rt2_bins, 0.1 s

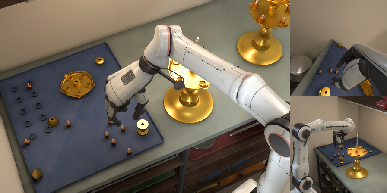R 512 169 136, -5 7 -100, 25 97 5, 22, tips 21 36 177, 22 97 178, 9 62 105, -14 58 93, -30 55 84. Base. Camera -40 506 1182, 46 -34 -82, -60 -80 -1

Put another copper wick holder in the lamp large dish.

0 123 134 115 126 126 135 215 128 128 128 128 128 128 128 128 128 128 128 128 128 128 128 128 128 128
